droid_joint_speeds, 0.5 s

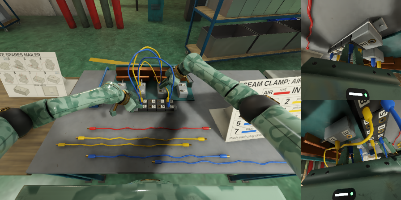R joints 64 20 -60 63 102 -76 -24, 602 -66 107, 16 57 -81, -96 27 -1, 14. L joints 60 36 -79 98 74 -56 17, 495 58 59, 30 -50 -81, 86 51 0, 14. Torso joints 393. Base. Head 0 52. Camera 124 0 573, 62 0 -78, 0 -100 0

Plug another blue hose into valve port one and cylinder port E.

[0.00, 0.00, 0.00, 0.00, 0.00, 0.00, 0.00, 1.00, 0.00, 0.00, 0.00, 0.00, 0.00, 0.00, 0.00, 1.00, 0.000, 0.000, 0.000, 0.000, 0.00, 0.00]
